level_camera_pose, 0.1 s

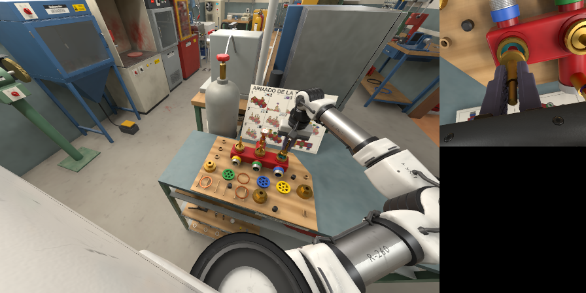R 287 458 435, 0 100 -1, -94 1 33, 12. Base. Camera 606, 0 72 69, 100 0 0
R572615359500600499406501533012 B500500500

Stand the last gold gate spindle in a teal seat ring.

R572618359501600500406501533008
